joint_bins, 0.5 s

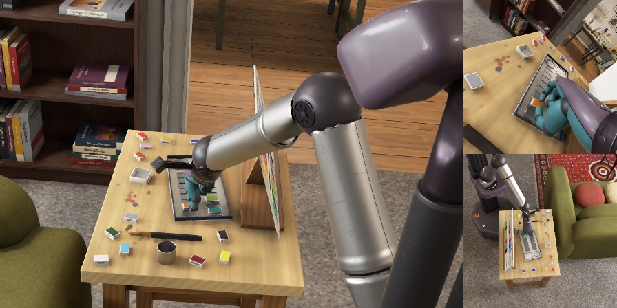R joints -12 33 -3 98 -44 21 66, 625 53 18, 0 0 -100, 95 -32 0, 3, tips 18 35 107, 18 61 108, 7 44 75, -10 41 66, -21 39 60. Torso joints 545. Base. Camera -326 554 818, 72 -45 -52, -48 -87 9

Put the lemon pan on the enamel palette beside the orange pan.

73 91 91 188 96 144 219 57 127 120 127 127 135 127 128 128 128 128 128 128 128 128 128 128 128 128 128
